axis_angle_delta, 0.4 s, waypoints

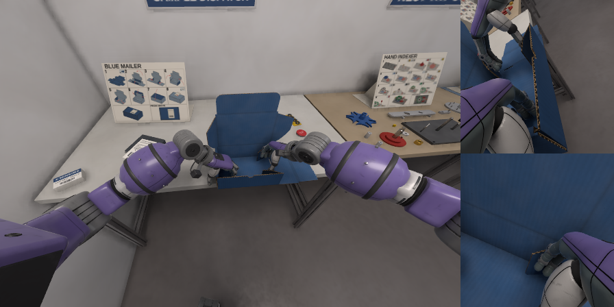R 542 -43 907, -8 27 -96, 95 30 1, 69, tips 16 5 125, 21 88 125, 4 89 125, -12 90 122. L 447 117 881, -4 7 -100, -54 83 8, 79, tips 15 1 124, 21 -91 126, 4 -96 125, -13 -95 122. Base. Head 12 47. Camera 129 17 1382, 67 14 -73, 21 -98 0

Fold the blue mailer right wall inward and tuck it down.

right position: 1.5 -6.8 3.0; rotation: 0.51 -0.86 0.00 10.6; gripper: 7.2; thumb: -0.1 -0.2 -0.1; index: 0.0 0.1 0.1; middle: -0.1 0.1 0.0; ring: 0.0 0.0 0.0
left position: -0.4 0.3 -1.5; rotation: 0.70 0.71 0.06 3.4; gripper: 8.5; thumb: 0.0 0.0 0.0; index: -0.1 0.0 0.0; middle: -0.1 -1.3 0.1; ring: 0.0 0.0 0.0
base: 0.0 0.0 0.0
head: -0.5 -0.1
